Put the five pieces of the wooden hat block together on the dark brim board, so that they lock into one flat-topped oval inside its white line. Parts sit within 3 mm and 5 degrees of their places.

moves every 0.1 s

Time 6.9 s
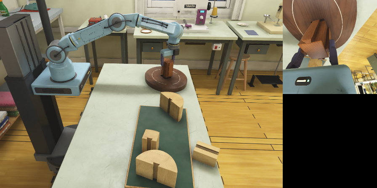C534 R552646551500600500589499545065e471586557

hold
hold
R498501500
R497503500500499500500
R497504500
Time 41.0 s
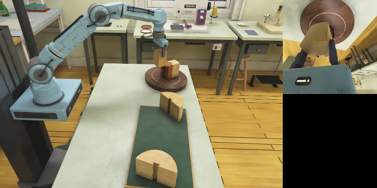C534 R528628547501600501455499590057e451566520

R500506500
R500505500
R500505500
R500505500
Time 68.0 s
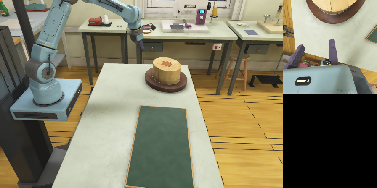C534 R505618540527595514545501411072e414544534

done
